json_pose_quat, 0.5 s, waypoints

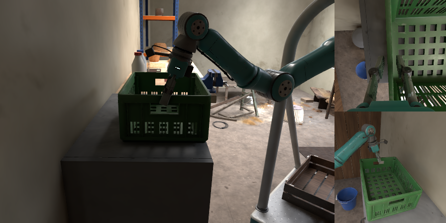R 1046 -360 158, 24 -24 -94, -71 -71 0, 27. Camera 1578 171 381, -67 -66 -33, -70 71 2
{"arm": {"position": [1.046, -0.360, 0.158], "rotation": [0.065, 0.911, -0.376, 0.157], "gripper": 0.027}}

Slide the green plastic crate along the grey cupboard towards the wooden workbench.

{"arm": {"position": [1.045, -0.364, 0.148], "rotation": [0.066, 0.911, -0.374, 0.161], "gripper": 0.000}}
